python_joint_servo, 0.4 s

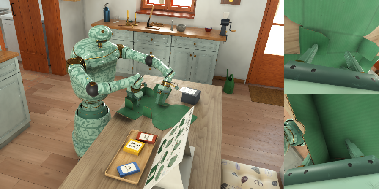R joints 96 22 -80 88 136 -117 16, 514 -61 25, -24 14 -96, 97 0 -24, 77. L joints 102 10 -84 45 132 -94 61, 677 43 43, -1 -40 -92, -1 -92 40, 80. Torso joints 187. Base. Camera 1444 -1240 893, -52 71 -47, 80 60 4
right.servo_j([1.676, 0.391, -1.391, 1.528, 2.367, -2.033, 0.271])
right.gripper.move(0.077)
left.servo_j([1.787, 0.173, -1.468, 0.787, 2.308, -1.647, 1.067])
left.gripper.move(0.080)
torso.move(0.187)
base.move(0.000, 0.000, 0.000)

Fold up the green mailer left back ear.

right.servo_j([1.649, 0.379, -1.395, 1.484, 2.378, -2.038, 0.237])
right.gripper.move(0.080)
left.servo_j([1.946, 0.236, -1.578, 0.927, 2.277, -1.771, 1.200])
left.gripper.move(0.081)
torso.move(0.186)
